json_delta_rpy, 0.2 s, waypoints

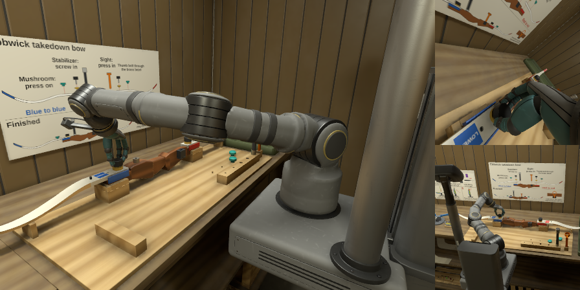R 584 141 118, 0 1 -100, 31 -95 -1, 25, tips 13 20 104, 20 57 106, 5 58 105. Base. Camera -30 578 388, 50 -82 -29, -85 -53 3

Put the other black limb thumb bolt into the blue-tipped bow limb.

{"arm": {"position": {"x": -1.4, "y": -0.2, "z": -0.4}, "rotation": {"roll": -0.4, "pitch": 0.4, "yaw": -10.5}, "grip": 0.32, "thumb": {"thumb_x": 1.0, "thumb_y": -1.0, "thumb_z": 0.0}, "index": {"index_x": -0.2, "index_y": 0.8, "index_z": 0.1}, "middle": {"middle_x": 0.0, "middle_y": 0.7, "middle_z": -0.1}}, "base": {"forward": 0.0, "left": 0.1, "turn_left": 0.0}}
